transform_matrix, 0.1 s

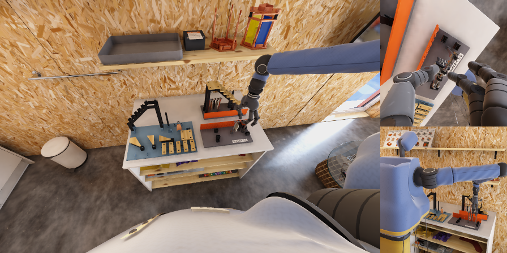R 668 -458 166, -7 1 -100, -91 -42 6, 43, tips 0 -22 177, 15 66 178, -15 20 178. Head -9 52. Camera 132 -20 841, 61 -9 -79, -15 -99 0
matrix: 0.416 -0.906 -0.074 0.668 -0.908 -0.418 0.015 -0.458 -0.044 0.061 -0.997 0.166; gripper: 0.043; thumb: 0.000 -0.022 0.177; index: 0.015 0.066 0.178; middle: -0.015 0.020 0.178
head: -0.149 0.900

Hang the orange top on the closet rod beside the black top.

matrix: 0.408 -0.910 -0.074 0.669 -0.912 -0.410 0.017 -0.451 -0.046 0.061 -0.997 0.187; gripper: 0.042
head: -0.148 0.900
